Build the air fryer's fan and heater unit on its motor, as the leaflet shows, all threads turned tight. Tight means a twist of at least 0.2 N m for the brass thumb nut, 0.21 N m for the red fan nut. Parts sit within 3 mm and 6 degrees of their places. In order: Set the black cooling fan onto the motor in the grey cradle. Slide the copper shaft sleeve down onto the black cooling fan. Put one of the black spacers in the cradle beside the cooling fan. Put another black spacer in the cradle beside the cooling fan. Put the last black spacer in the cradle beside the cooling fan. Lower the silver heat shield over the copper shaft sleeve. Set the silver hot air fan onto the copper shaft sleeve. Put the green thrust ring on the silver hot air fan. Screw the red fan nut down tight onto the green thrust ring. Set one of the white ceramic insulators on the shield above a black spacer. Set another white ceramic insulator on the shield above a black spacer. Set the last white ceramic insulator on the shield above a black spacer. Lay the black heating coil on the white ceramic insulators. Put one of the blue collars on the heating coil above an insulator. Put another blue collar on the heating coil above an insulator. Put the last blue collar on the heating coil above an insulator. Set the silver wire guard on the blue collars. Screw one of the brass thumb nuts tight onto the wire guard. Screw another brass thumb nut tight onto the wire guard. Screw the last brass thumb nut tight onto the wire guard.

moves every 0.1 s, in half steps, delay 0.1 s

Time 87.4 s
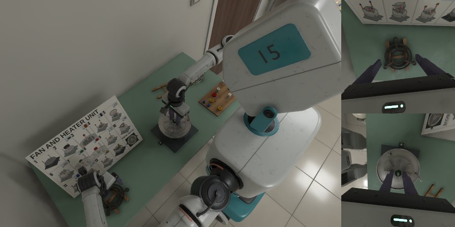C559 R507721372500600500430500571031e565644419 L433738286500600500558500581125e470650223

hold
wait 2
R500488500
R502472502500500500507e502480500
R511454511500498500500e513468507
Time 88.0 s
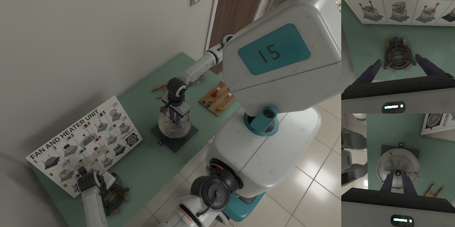C559 R507719372500600500430500571029e565644419 L433738286500600500558500581125e470650223

R523442524500494500500
R547448545500490500500
R569464565500486500500
R578492574500484500500
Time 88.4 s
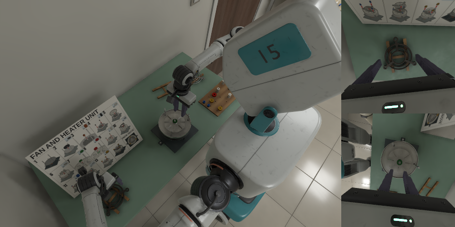C559 R514708380499600500426500567036e572637424 L433738286500600500558500581125e470650223

R581518576500484498500
R581536576500484498500
R578544574500484498500
R578546572502484498500
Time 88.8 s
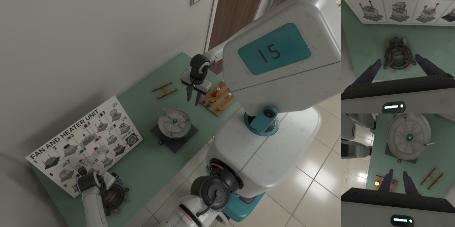C559 R534713399499600499417500556036e600642436 L433738286500600500558500581125e470650223

R578546572502484498500
R576544574500484498500e601518503
R576544574500486500500e602516495
R578544572502486500500e595516488
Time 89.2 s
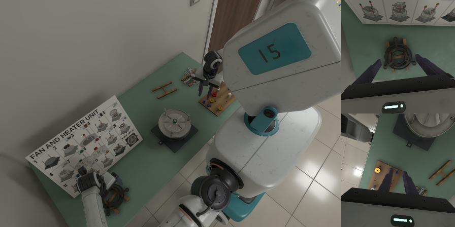C559 R549722413500600499411500546036e618646437 L433738286500600500558500581125e470650223

R576544570502484498500e585516485
R563538562500484500500e569512483
R549534547500488500500
R533526531
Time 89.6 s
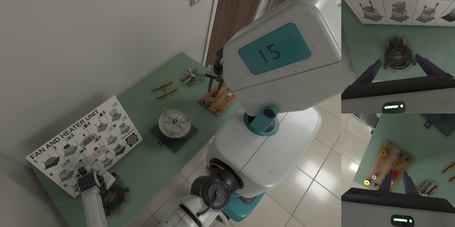C559 R566732429499600499406500535036e640650433 L433738286500600500558500581125e470650223

R518516516
R507510507
R502506504
hold
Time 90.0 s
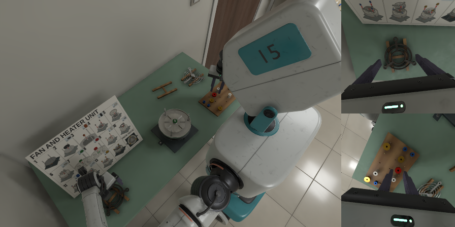C559 R568735431500600500406500535036e642650432 L433738286500600500558500581125e470650223

hold
hold
R498512500500498500500
R498524500
R500534500
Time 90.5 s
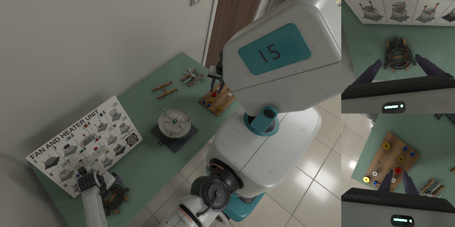C559 R568737431500600500406500534036e641651432 L433738286500600500558500581125e470650223

R500540500
R500532500
R500520500
R500510500
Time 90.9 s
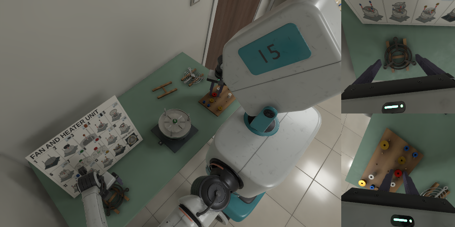C559 R568744432500600500406500534036e640653433 L433738286500600500558500581125e470650223

hold
R500502500
R500502500500500500464
R500500500
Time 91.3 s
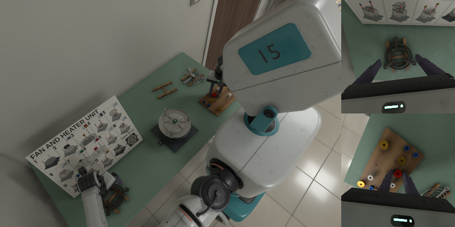C559 R568745431500600500406500534036e640654433 L433738286500600500558500581125e470650223

hold
hold
hold
hold
R498486498
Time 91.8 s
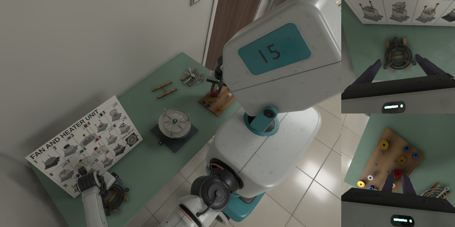C559 R568745431500600500406500534025e640654433 L433738286500600500558500581125e470650223

R493470493500498500500
R480460480500484500500
R464456466500466500500
R446454449500446498500e442480518
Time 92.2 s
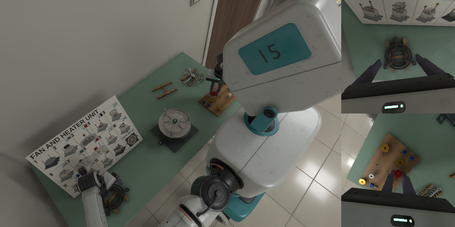C559 R564737427500600500402500521025e637652434 L433738286500600500558500581125e470650223

R431450437500430500500
R424446430500424500500
R422444426500422500500
R419444424500422500500
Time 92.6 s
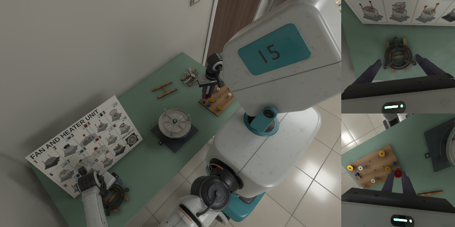C559 R550727414500600500404500472025e623648437 L433738286500600500558500581125e470650223

R419444424498422500500
R419444424498422500500e398468487
R422444426498424500500
R431452435500426500500 L500502500
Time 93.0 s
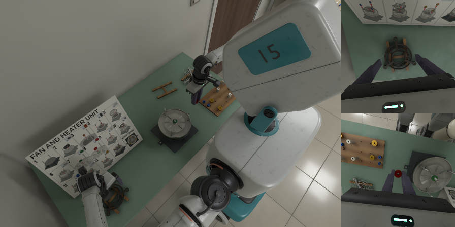C559 R532714397501600500437500422025e599642435 L433738286500600500558500581125e470650223

R444462448500432502500
R458472460498456502500
R469486469498480500500
R464502466500476502500
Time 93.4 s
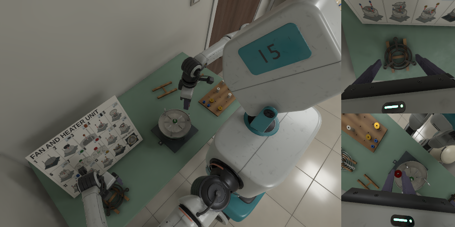C559 R521706386501600500474500403025e583638430 L433738286500600500558500581125e470650223

R455516459500460502500
R449526453500448500500
R449532451500444500500
R462530466500464502500
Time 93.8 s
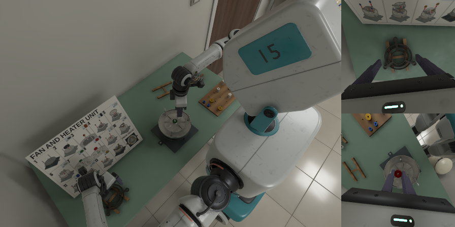C559 R511710376501600500507500400025e571640423 L433738286500600500558500581125e470650223

R480522482500488502500
R493514495
R498508498
hold
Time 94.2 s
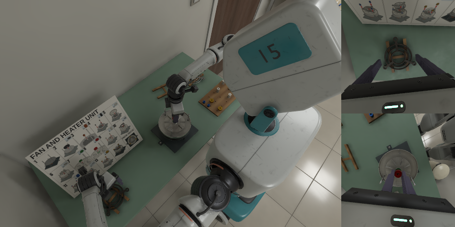C559 R506715372500600500518500402025e565643419 L433738286500600500558500581125e470650223

hold
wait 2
R502502500
R502506500
R500510500
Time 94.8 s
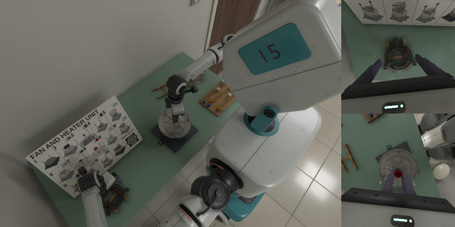C559 R507715372500600500517500402025e565644419 L433738286500600500558500581125e470650223

R500510500
R500508500
R500508500
R500510500
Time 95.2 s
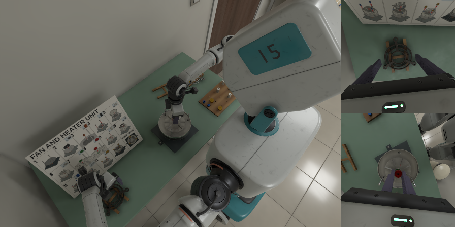C559 R507717372500600500517500402025e565645419 L433738286500600500558500581125e470650223

R500508500
hold
hold
R500504500498546500500e500496500
R500504500500594500500
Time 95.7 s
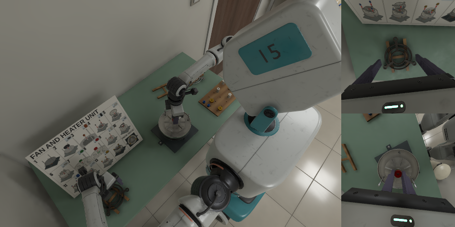C559 R507718372500600500517500402025e565645419 L433738286500600500558500581125e470650223

R500504500500610500500
R500504500498610500500
R500504500500610500500
R500504500500612500500e500492498
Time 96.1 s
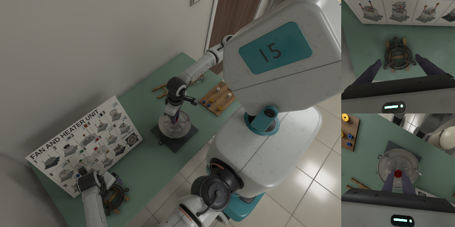C559 R507718372500600500444500417025e565644419 L433738286500600500558500581125e470650224

R500504500498612500500
R500504500500610500500
R500504500500610500500
R500504500500612500500
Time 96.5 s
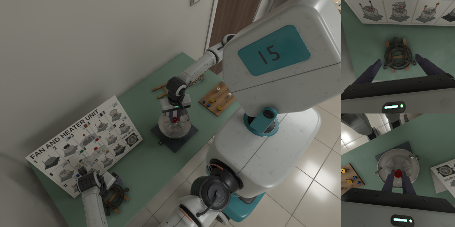C559 R507718372500600500400500497025e565642419 L433738286500600500558500581125e470651223

R500504500500612500500
R500504500500612500500
R500504500500612500500
R500504500500610500500
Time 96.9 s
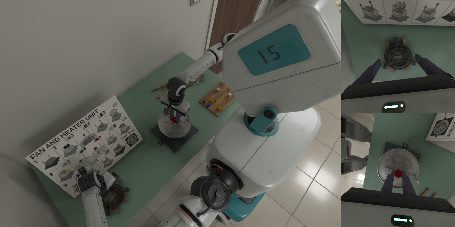C559 R507718372500600500424500565025e565642419 L433738286500600500558500581125e470651223

R500504500500610500500e500486498
R500504500500612500500
R500504500500612500500
R500504500500610500500
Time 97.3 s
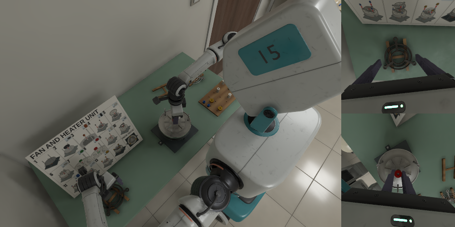C559 R507718372500600500509500600025e565639418 L433738286500600500558500581125e470651223

R500504500500610500500
R500504500500612500500
R500504500500612500500
R500504500500610500500
